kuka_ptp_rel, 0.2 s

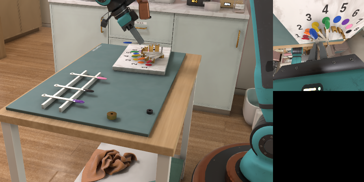R joints 15 11 105 -19 95 151, 587 -211 829, -57 -19 -80, 31 -95 0, 9. Camera 254 881 1138, 27 -87 -42, -95 -31 4

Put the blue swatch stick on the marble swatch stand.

PTP_REL {A1 2.87, A2 0.89, A3 -0.97, A4 3.19, A5 1.20, A6 4.50}
GRIP(7.0)
